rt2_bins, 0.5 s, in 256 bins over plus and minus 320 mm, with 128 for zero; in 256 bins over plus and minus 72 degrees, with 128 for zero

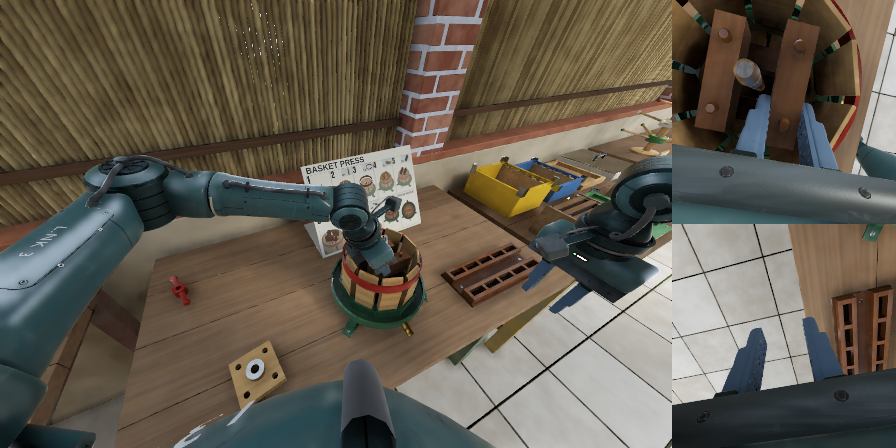R 362 -326 233, 0 0 -100, 87 49 0, 35. L 453 -62 170, 21 -37 -91, -87 -49 0, 25. Base. Camera 114 8 571, 76 7 -64, 9 -100 0

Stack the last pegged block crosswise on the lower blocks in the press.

0 128 128 128 128 128 128 174 128 128 124 128 128 128 252 128 128 128
